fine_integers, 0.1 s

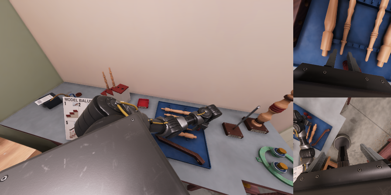R 444 -108 565, 0 0 -100, 0 -100 0, 110. L 613 243 73, -18 18 -97, 70 72 0, 32. Base. Head 60 42. Camera 92 72 758, 37 64 -67, 87 -50 0
44396,-10789,56528,31413,-6,-36,11000,61344,24297,7343,-10894,-26843,-1440,3198,0,0,0,10475,7390

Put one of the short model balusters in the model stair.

44403,-10781,56525,31413,-6,-34,11000,61237,24484,5825,-10890,-26847,-1438,3198,11,1,3,10475,7390
